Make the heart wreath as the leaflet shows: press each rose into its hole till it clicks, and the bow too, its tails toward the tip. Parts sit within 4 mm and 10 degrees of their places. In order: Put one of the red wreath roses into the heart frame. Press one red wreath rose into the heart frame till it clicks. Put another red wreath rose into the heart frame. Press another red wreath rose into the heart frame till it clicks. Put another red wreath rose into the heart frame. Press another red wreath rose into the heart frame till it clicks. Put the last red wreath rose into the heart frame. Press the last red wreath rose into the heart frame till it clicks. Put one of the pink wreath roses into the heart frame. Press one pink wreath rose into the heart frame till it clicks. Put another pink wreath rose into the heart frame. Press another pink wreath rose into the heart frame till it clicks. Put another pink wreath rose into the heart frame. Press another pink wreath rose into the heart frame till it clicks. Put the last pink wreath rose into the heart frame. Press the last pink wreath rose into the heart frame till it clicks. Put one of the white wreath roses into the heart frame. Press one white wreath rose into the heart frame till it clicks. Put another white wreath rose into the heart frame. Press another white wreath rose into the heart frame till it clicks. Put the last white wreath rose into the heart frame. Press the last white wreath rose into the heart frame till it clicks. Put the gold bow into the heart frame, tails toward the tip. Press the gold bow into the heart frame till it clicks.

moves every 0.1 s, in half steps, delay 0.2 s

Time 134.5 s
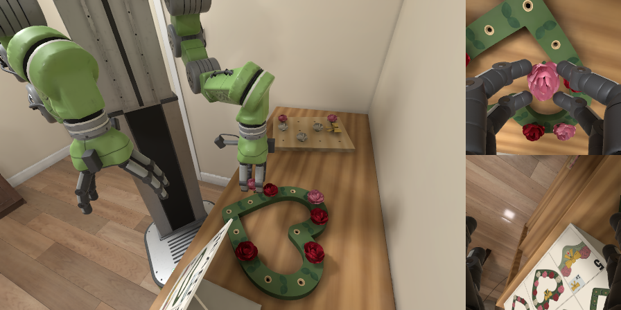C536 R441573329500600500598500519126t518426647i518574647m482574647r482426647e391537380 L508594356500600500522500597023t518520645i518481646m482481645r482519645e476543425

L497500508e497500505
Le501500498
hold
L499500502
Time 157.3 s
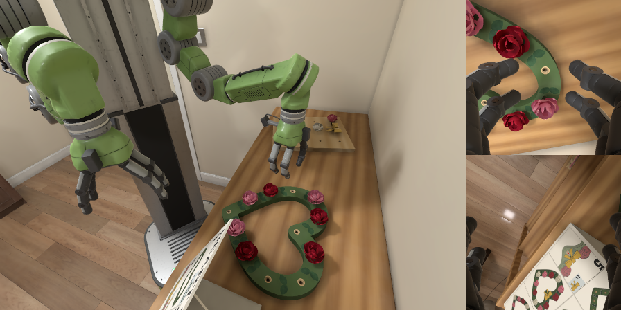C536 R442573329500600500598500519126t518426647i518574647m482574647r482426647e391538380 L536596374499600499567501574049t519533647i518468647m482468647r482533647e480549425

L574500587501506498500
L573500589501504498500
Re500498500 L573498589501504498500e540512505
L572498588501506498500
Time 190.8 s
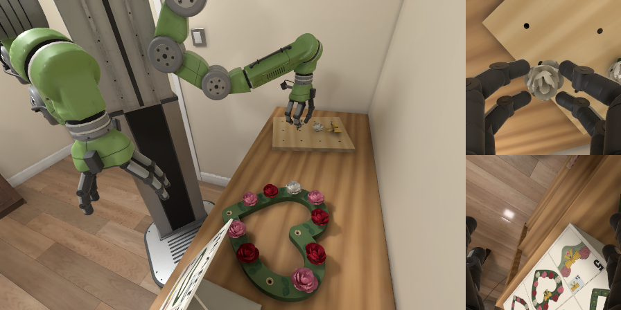C536 R442573329500600500598500519126t518426647i518574647m482574647r482426647e391539380 L560596433499600501578500562027t518522645i518479645m482480645r482521646e485551433

L504498395498526499500
L498498394498528499500
L488498394497528501500
L477498396497530501500
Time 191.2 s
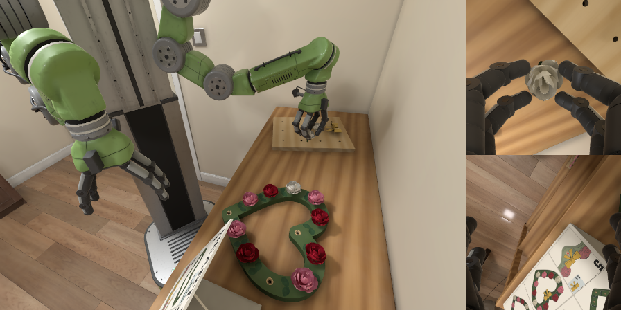C536 R442573329500600500598500519126t518426647i518574647m482574647r482426647e391539380 L562596409500600501589499546026t518522645i518479645m482480645r482521645e489550428

L466496402498530499500e501506477
L454496406498530499500
L444496411497530501500
L435496417497530501500i500506499
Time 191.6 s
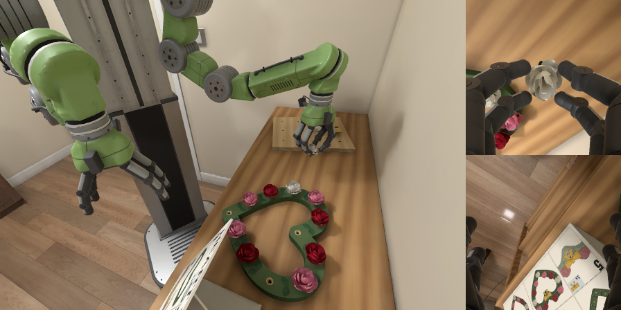C536 R442573329500600500598500519126t518426647i518574647m482574647r482426647e391539380 L556596390500600501596500528025t518521645i518480645m482480645r482520645e490550424

L425498425497530501500
L417498434499530502500
L412498440499528502500
L408498447499526502500r500494498
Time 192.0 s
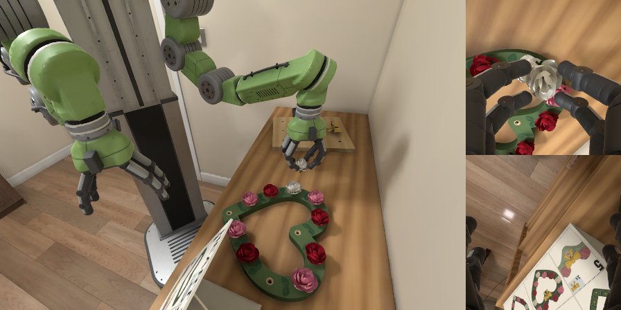C536 R442573329500600500598500519126t518426647i518574647m482574647r482426647e391539380 L542595372500600501600500505025t518521645i518480645m482481645r482520645e486550421

L404498454499526502500
L401498461499526502500
L399498468499524502500
L397498471499522502500
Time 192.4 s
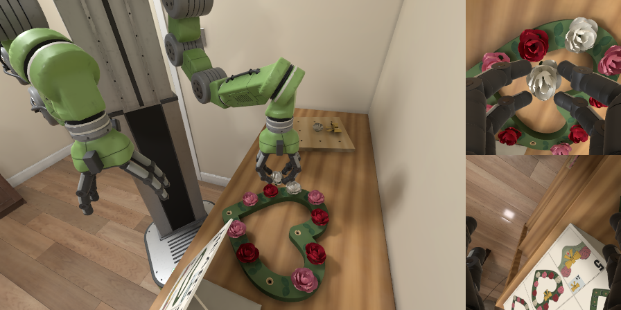C536 R442573329500600500598500519126t518426647i518574647m482574647r482426647e391539380 L519595359500600501598500482024t518521645i518481645m482481645r482519645e479549422

L399498475499520502500
L408498480499518502500e487504506
L421498486499516502500
L434498491499512502500
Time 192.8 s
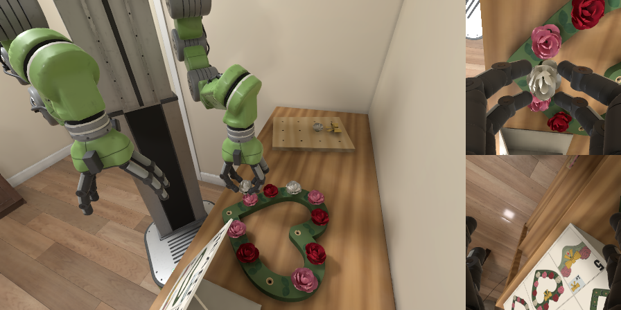C536 R442573329500600500598500519126t518426647i518574647m482574647r482426647e391539380 L500595353501600501595500469024t518521645i518481645m482481645r482519645e475549424

L457500496499508502500
L481500500m500505499
hold
hold
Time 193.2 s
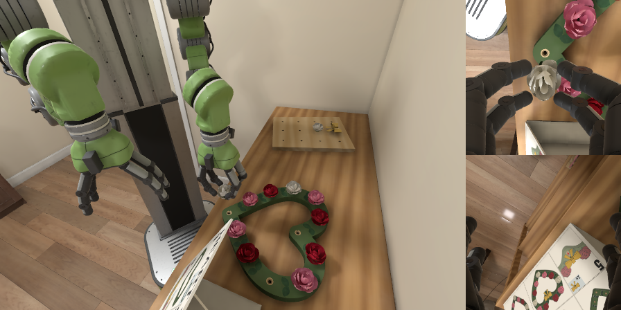C536 R442573329500600500598500519126t518426647i518574647m482574647r482426647e391539380 L488595351501600500592499461024t518521645i518481645m482481645r482519645e473549425

hold
hold
hold
L501498503
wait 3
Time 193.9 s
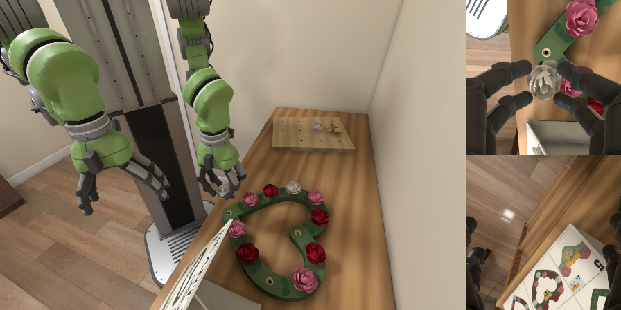C536 R442573329500600500598500519126t518426647i518574647m482574647r482426647e391539380 L488594351500600500592500461023t518521645i518481645m482481645r482519645e473549425

L502516501e500498500
L503534502
L505550503500500500500
L505556503
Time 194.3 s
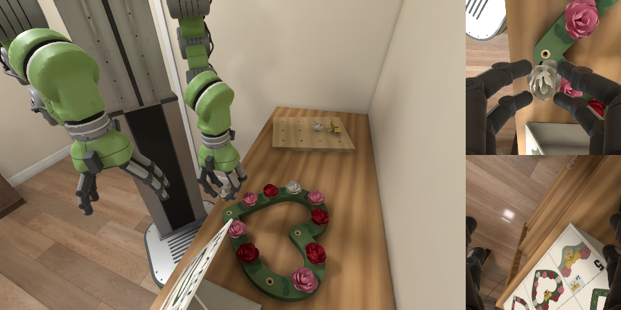C536 R442573329500600500598500519126t518426647i518574647m482574647r482426647e391539380 L489598351500600500592500461023t518520645i518481645m482481645r482519645e473550425

L503548502
L502536501
L501528503
L499524502
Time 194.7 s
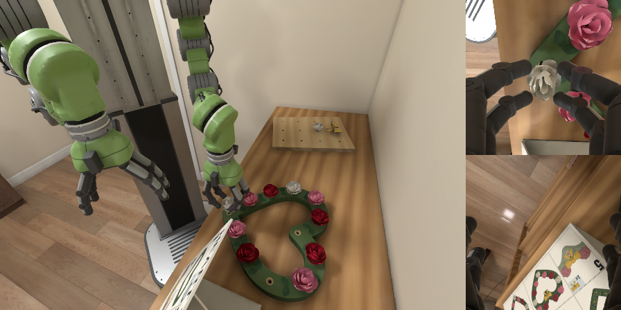C536 R442573329500600500598500519126t518426647i518574647m482574647r482426647e391539380 L490609351500600501592500461023t518520645i518481645m482481645r482519645e473554426

L499514502
hold
hold
R499500502498500499500 Lt500498499i500503499m500502499r500498499
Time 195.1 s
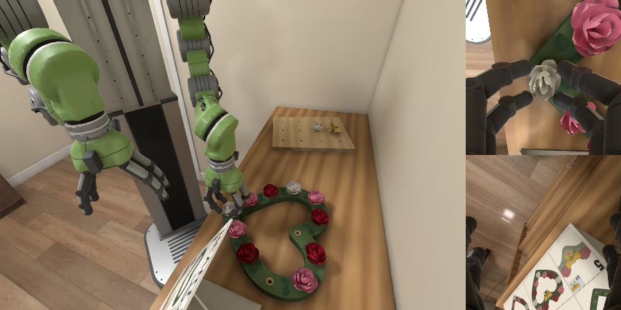C536 R442573329501600500598500519126t518426647i518574647m482574647r482426647e391539380 L489612351500600500592500461023t518520645i518481645m482481645r482519645e473555426

Lt500501500i500501500m500501500r500500501
Li500499500m500499500r500501500
Lt500502500i500498500m500498500r500502500
Lt500502500i500497500m500498500r500502500
Lt500503500i500497500m500497500r500503500
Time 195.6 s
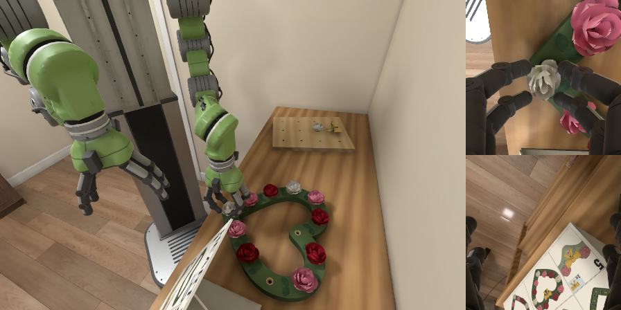C536 R442573329501600499598499519126t518426647i518574647m482574647r482426647e391539380 L490612351500600500592500461025t518521645i518480645m482480645r482520645e473555426

Lt500508501i500490501m500490501r500509501
R499500502 Lm500489501r500510501
Lt500506501m500492501r500508501
Lt500503501
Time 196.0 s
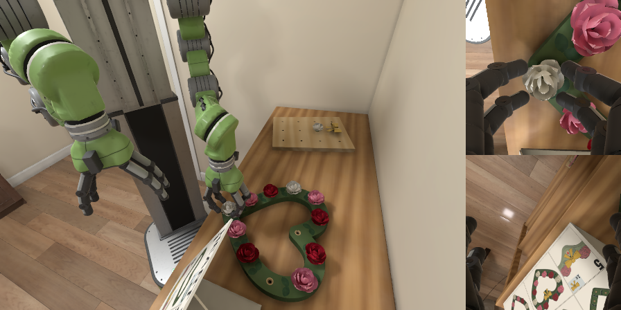C536 R442573329501600499598499519126t518426647i518574647m482574647r482426647e391539380 L490612351500600500592500461038t518527645i518473646m482474646r482525646e473555426

L499492502i500498500
L499480502r500501500
L499474502
L499476502
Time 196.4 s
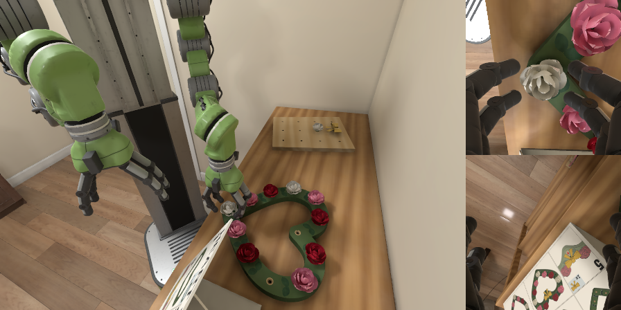C536 R442573329501600499598499519126t518426647i518574647m482574647r482426647e391539380 L490611351500600500592500461047t518532646i518469646m482468646r482531646e473555426

L499482502
L499490502
hold
hold
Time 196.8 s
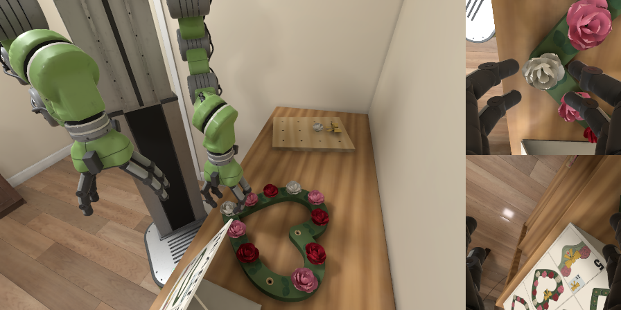C536 R442573329501600499598499519126t518426647i518574647m482574647r482426647e391539380 L490607351500600500592500461048t518532647i518468646m482468646r482531646e473553426

hold
L499500502t500495500i500505500m500505500r500495500
L499502502t500489500i500511500m500511500r500489500
Lt500488500i500511500m500512500r500489500
L499500502t500488500i500511500m500512500r500489500
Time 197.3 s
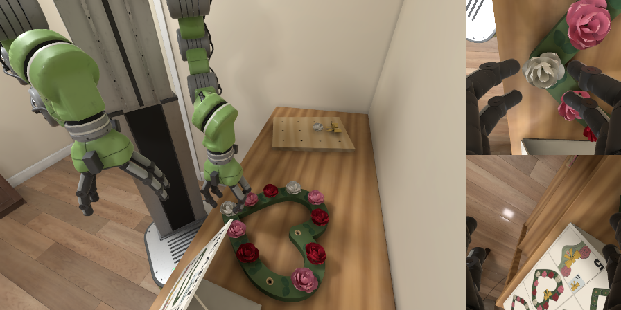C536 R442573329501600499598499519126t518426647i518574647m482574647r482426647e391539380 L490607351500600500592500461038t518527647i518472646m482473647r482527646e473553426

L499500502t500499500i500502500m500502500r500499500
L499502502t500495498i500507498m500507498r500493498
L499502502t500497500i500503500m500504500r500497500
L499502502i500504501
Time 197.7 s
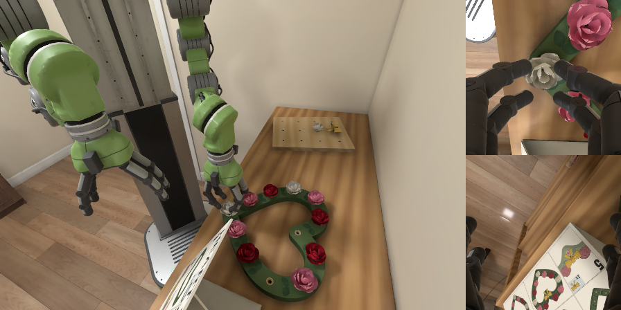C536 R442573329501600499598499519126t518426647i518574647m482574647r482426647e391539380 L490607351500600500592500461021t518518646i518481646m482482646r482519646e473553426

L501502503i500502501r500498501
L501504503t500498499i500504499m500504499r500496499
L501512503t500494498i500510497m500510497r500491497
L501520503t500491496i500514494m500514494r500487495
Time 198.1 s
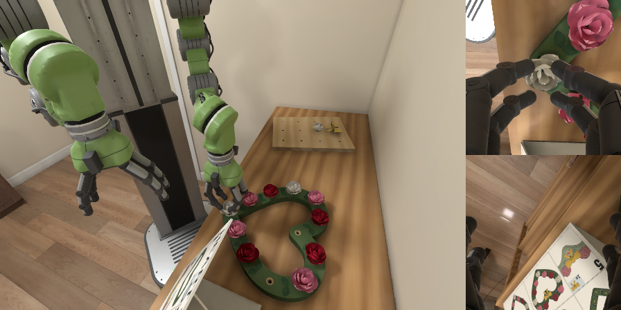C536 R442573329501600499598499519126t518426647i518574647m482574647r482426647e391539380 L490608351500600500592500461014t518514646i518484647m482485646r482515646e473554426

L502528504t500492497i500514495m500514495
L502534504
L502534504
hold
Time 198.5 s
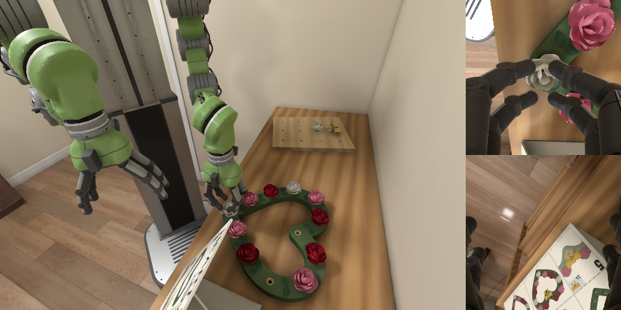C536 R441573329501600499598499519126t518426647i518574647m482574647r482426647e391539380 L489608351500600499592499461011t519512645i518484646m482487646r482513645e473554426

hold
L502510504t500496498i500511496m500510496r500492497
L504484505t500506500i500500499m500498499r500503500
L513448506503498499500t500518502i500484502m500483502r500516502
L524420511500494500500t500522502i500476503m500476503r500523502
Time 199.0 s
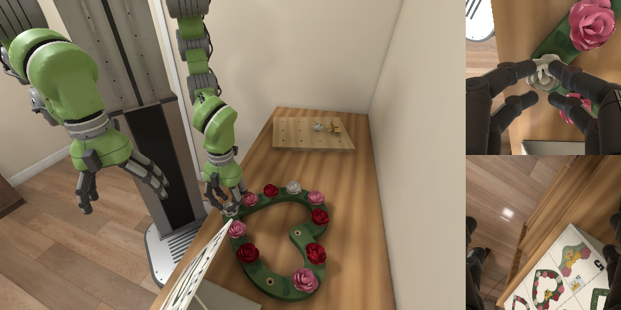C536 R441573329501600499598499519126t518426647i518574647m482574647r482426647e391540380 L489608351500600499592500461006t519510645i518488645m482489645r482512645e473554426

L553444528500486500500t500515501r500517501
L585480541500480500500
L596498546500476500500i500497500m500496500
L600502549501476498500
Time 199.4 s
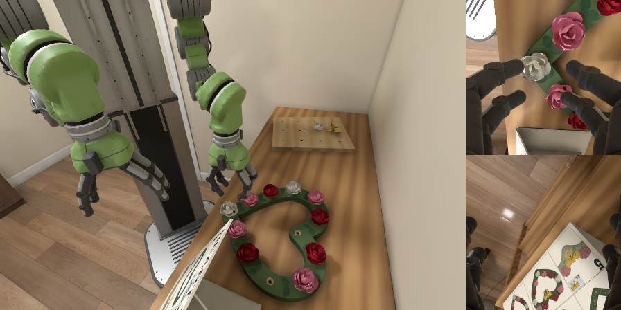C536 R442573329501600499598499519126t518426647i518574647m482574647r482426647e391539380 L499596355500600500595500468047t519532646i518469646m482470647r482531646e474549427

L599502550501476498500
L598500552501474498500
L593500556501472498500
L592500560501472498500
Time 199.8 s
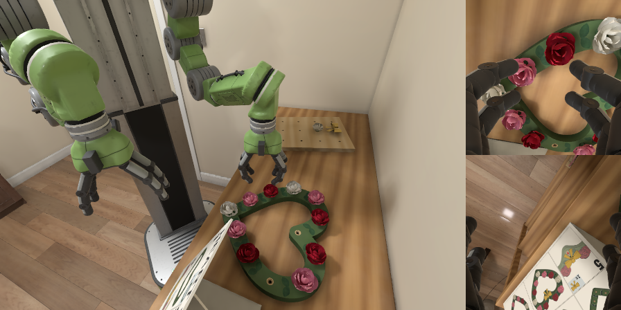C536 R442573329501600499598499519126t518426647i518574647m482574647r482426647e391539380 L518596365499600500599501483049t519533646i518468646m482468647r482532646e476549427

L589500565501472498500
L588500567501472498500
L585502570501472498500e531508496
L582500573502470497500e533508498
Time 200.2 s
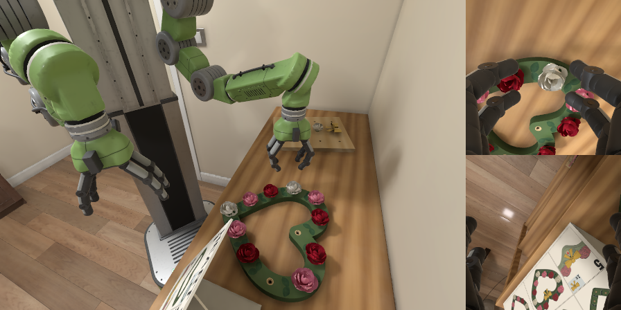C536 R442573329501600499598499519126t518426647i518574647m482574647r482426647e391539380 L540596379499600500600501507049t519533646i518468646m482467647r482532646e482549426

L578500578502470497500e535502501
L575500583501470498500e538500504
L570500587501470498500
L566498589501468498500
